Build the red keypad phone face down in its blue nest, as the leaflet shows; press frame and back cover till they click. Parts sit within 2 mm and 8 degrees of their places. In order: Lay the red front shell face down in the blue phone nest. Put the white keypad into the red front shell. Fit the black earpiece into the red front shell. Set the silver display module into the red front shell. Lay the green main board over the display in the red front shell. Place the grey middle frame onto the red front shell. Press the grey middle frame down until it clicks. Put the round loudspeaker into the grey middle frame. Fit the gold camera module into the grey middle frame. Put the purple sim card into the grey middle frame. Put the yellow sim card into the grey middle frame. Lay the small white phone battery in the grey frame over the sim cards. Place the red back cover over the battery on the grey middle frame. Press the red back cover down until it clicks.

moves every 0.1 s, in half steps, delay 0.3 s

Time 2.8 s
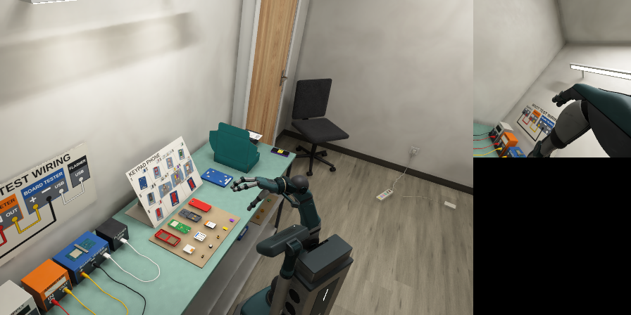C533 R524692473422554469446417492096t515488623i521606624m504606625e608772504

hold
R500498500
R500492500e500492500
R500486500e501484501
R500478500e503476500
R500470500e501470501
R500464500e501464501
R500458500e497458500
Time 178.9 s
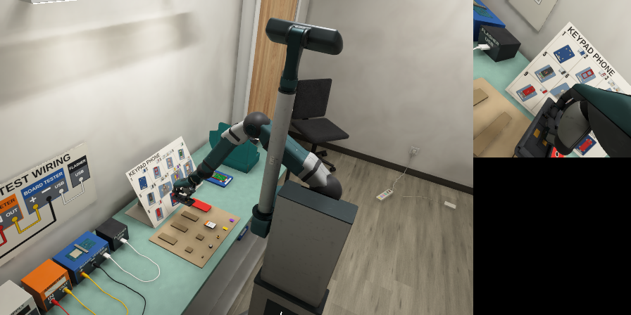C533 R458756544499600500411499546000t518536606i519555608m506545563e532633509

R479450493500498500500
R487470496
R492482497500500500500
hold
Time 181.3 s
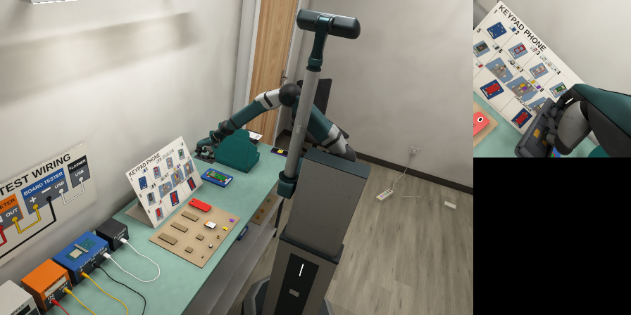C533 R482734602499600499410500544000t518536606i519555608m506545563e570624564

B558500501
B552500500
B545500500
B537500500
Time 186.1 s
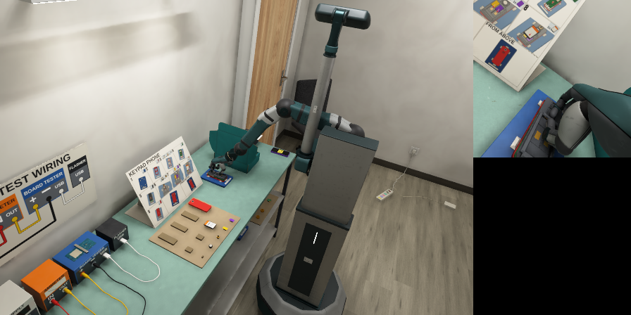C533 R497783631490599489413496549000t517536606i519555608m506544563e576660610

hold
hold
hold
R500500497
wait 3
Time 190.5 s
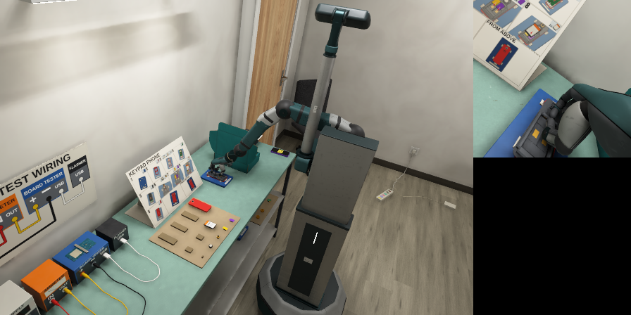C533 R496785631489599489413496549000t518536606i519553608m506544568e576662610

R501500501504494499500m500501498
R501500501504494499500
R500500500503496497500
R500500500503496497500
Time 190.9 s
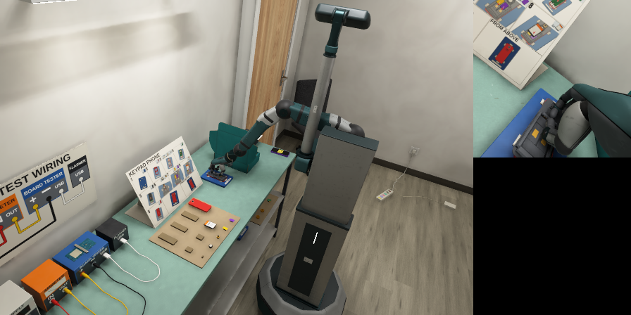C533 R497785631491599491411496546000t518536606i519553608m506544565e576661610

R501500499503496497500
hold
R500500500501498499500
hold
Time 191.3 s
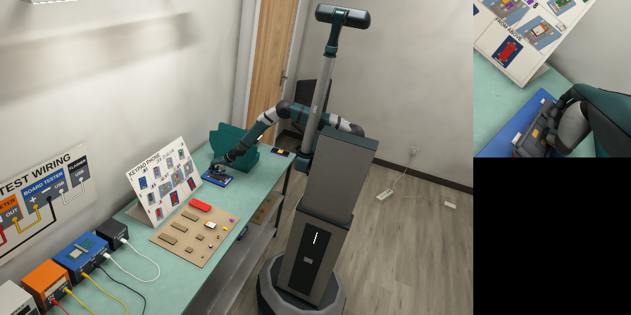C533 R497785631493599493410496543000t518536606i519553608m506545564e576661609

hold
hold
R501500501501498501500
hold
R501500501501498499500
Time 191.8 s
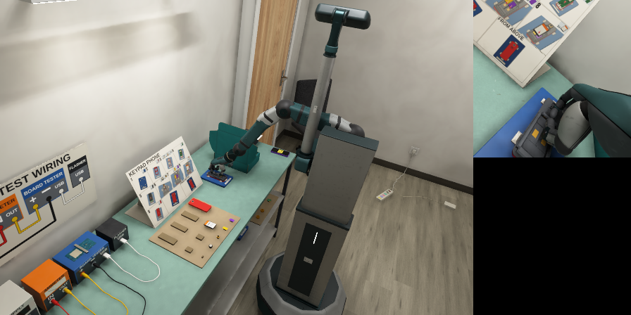C533 R497785631494600494409497542000t518536606i519553608m506545564e576661609

R499500501
hold
hold
hold
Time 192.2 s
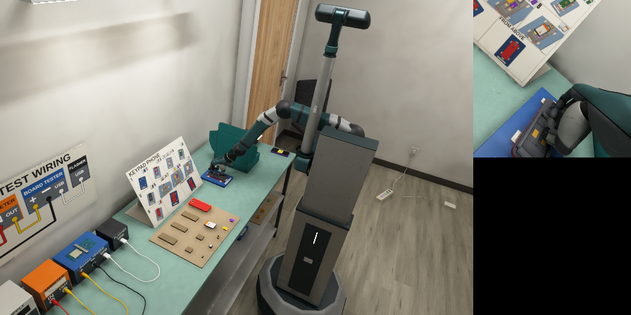C533 R497785631494600495409497540000t518536606i519553608m506545564e576661609

R500502500
R501506501
R501508501
R501512501
R501516499
R501518499500500500500
R503522500
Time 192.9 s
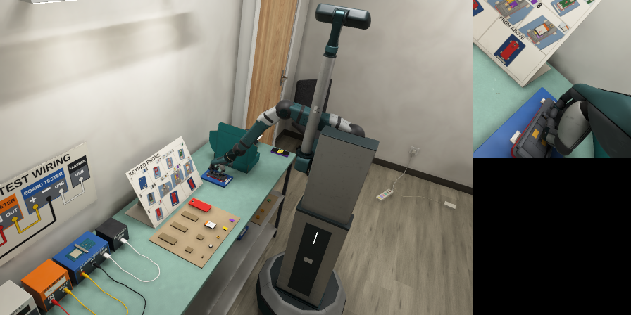C533 R497785631494600495409497541000t518535606i519553608m506545564e576662610

R503524500
R503524500
R499502501500500500500
R500502500
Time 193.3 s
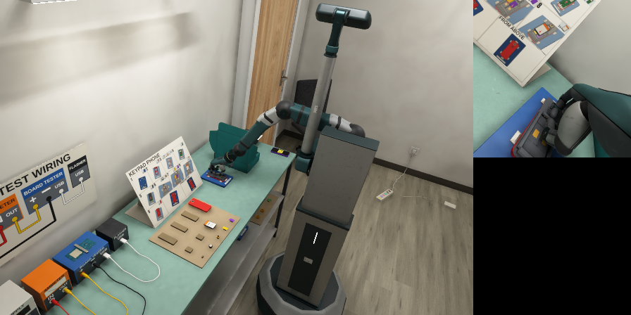C533 R496785631493600495409496541000t518535605i519553606m506545564e576663610

hold
hold
hold
hold
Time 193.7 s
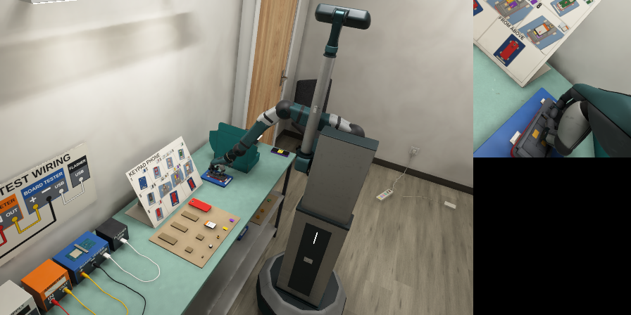C533 R496785631493600495409496541000t518535606i519552607m506545564e576662610

R500500500
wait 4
Rt500503499i500498499
Rt500501500i500499500
Rt500498500i500502500
Rt500495500i500505500
Rt500493501i499510500m500500502
Rt500496500m500499506
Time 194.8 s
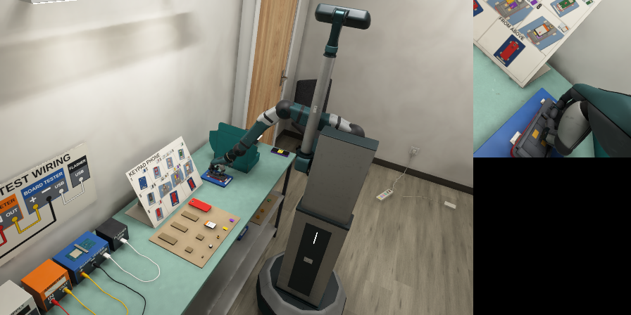C533 R496785631493600495409496541000t518535607i519552607m506545564e576662609

Ri499505500m500498507
Rm500499507
R500496500m500500505
R503490500t499500500m500500502
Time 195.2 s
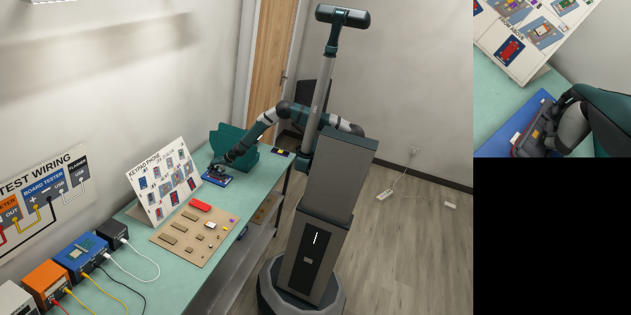C533 R496785631493600495409496541008t518530606i518561607m506544567e576662609

R504480501500500497500t500502500m500500502
R504472504t500503500
R503466509500502500500
R506466511
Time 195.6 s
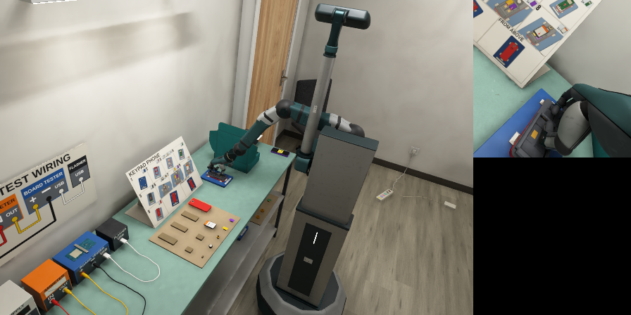C533 R497783631493600495409496541008t518530606i518562607m506543573e576661609

R506472511500502500500
R504480507
R501490504
hold
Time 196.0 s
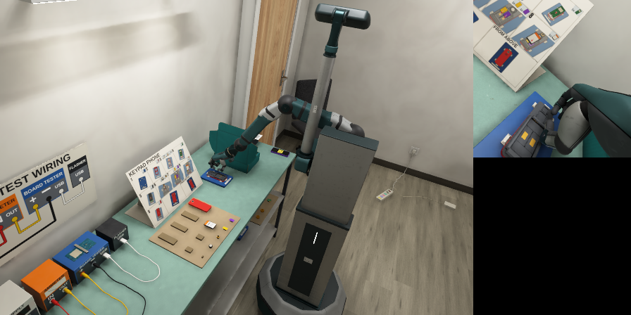C533 R497777633493600495409496542005t518532606i518562607m506543574e578655610

hold
hold
R513498496501500504500t499497500i499503500
R527496493504500510500
R547494491508500517500
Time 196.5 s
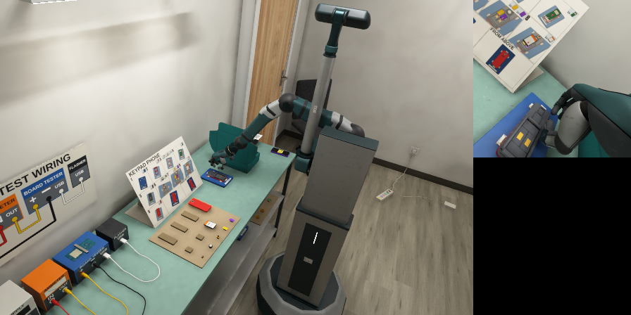C533 R498775634494600495409496542005t518532606i518562607m506543574e578653610

R562490487510500524500t500498500
R577490481512500530500
R587488480515500533500
R591490478515500533500
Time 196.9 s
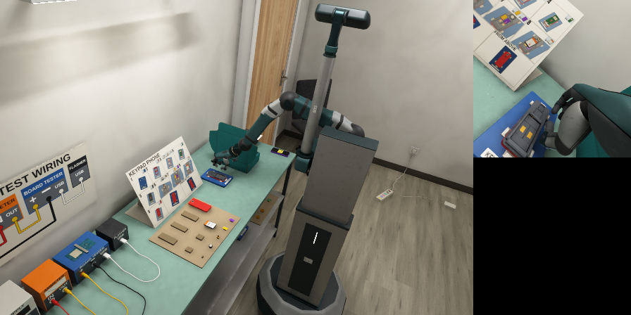C533 R503774633487599498410489542009t517530606i518565607m506543574e579650610

R589490480515500533500
R587490480515500533500
R581492480515500530500
R565494484512500524500
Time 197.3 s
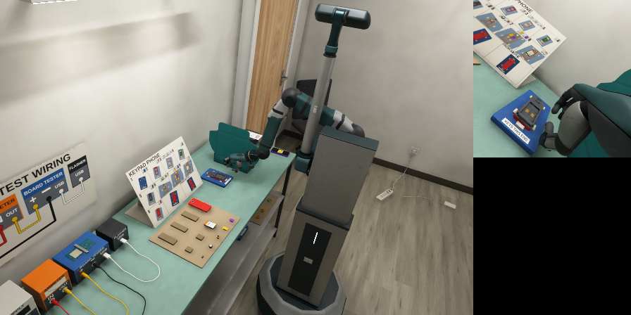C533 R519771630465593508415465539010t517529606i517565608m506543574e581646611

R547496488510500519500
R530498493506500511500
R517500497501500507500
R507500499501500504500
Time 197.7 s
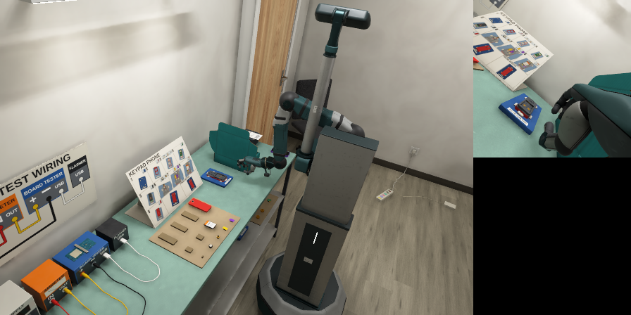C533 R534769626447583517424445535010t517529606i517565608m506543574e579653613

hold
R500500500500500500500
hold
hold
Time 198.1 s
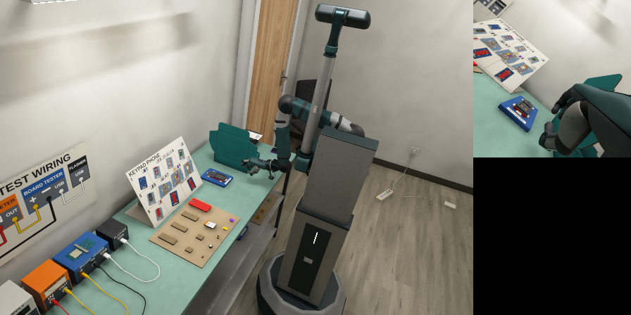C533 R538768625442579519428439534010t517529606i517565608m506543574e579656614

B494500500
B482500500
B469500501
B458500501
B448500501
